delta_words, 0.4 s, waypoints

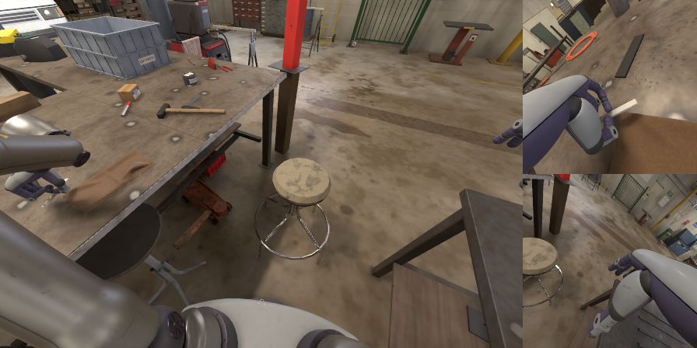R 454 224 242, 0 100 0, 50 0 86, 106, tips 16 -12 136, 28 115 137, 5 116 138, -18 116 134. L -626 468 337, 0 100 0, 98 1 19, 0, tips 18 -39 113, 24 -62 115, 5 -32 82, -11 -28 72. Camera 503, 0 74 67, 100 0 0

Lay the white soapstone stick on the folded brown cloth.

R right 0 L right 50 away 20 cw 17 tipright 1t499500500i500505496m500500500r500500501
